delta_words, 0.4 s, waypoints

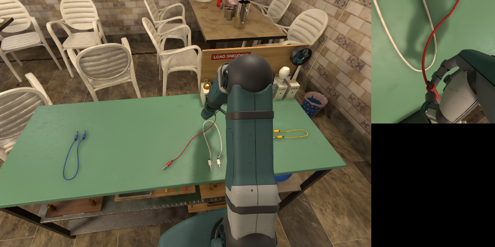R 153 687 685, 52 55 66, -72 70 -2, 2, tips 18 34 106, 21 57 108, 7 45 62. Base. Head -15 49. Camera 769, 0 75 66, 100 0 0

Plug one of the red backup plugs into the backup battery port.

R right 67 down 16 away 49 tipnear 3 ccw 1 tipright 4 close 2t501508496i499490493m500500501 B500500500
